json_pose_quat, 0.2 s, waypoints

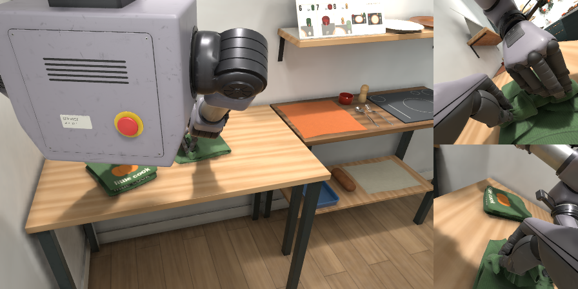R 517 -28 42, -10 -3 -99, -22 98 0, 0, tips 12 38 124, 21 50 125, 5 52 126, -11 47 121, -28 48 109. L 618 21 43, 13 -36 -92, -53 76 -37, 0, tips 14 -38 125, 21 -52 126, 5 -53 126, -11 -48 122, -28 -49 109. Base. Camera -525 -231 756, 83 7 -55, 9 -100 1
{"right": {"position": [0.517, -0.028, 0.042], "rotation": [0.053, 0.110, -0.992, 0.007], "gripper": 0.000, "thumb": [0.012, 0.038, 0.124], "index": [0.021, 0.050, 0.125], "middle": [0.005, 0.052, 0.126], "ring": [-0.011, 0.047, 0.121], "little": [-0.028, 0.048, 0.109]}, "left": {"position": [0.618, 0.021, 0.043], "rotation": [0.009, -0.285, 0.938, -0.197], "gripper": 0.000, "thumb": [0.014, -0.038, 0.125], "index": [0.021, -0.052, 0.126], "middle": [0.005, -0.053, 0.126], "ring": [-0.011, -0.048, 0.122], "little": [-0.028, -0.049, 0.109]}, "base": [0.000, 0.000, 0.000]}

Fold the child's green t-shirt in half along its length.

{"right": {"position": [0.516, -0.027, 0.042], "rotation": [0.055, 0.110, -0.992, 0.001], "thumb": [0.016, 0.047, 0.120], "index": [0.021, 0.052, 0.125], "middle": [0.005, 0.057, 0.124], "ring": [-0.012, 0.055, 0.121], "little": [-0.030, 0.060, 0.111]}, "left": {"position": [0.617, 0.022, 0.043], "rotation": [0.002, -0.288, 0.941, -0.179], "thumb": [0.017, -0.050, 0.119], "index": [0.021, -0.050, 0.124], "middle": [0.005, -0.058, 0.124], "ring": [-0.012, -0.055, 0.122], "little": [-0.030, -0.060, 0.110]}}
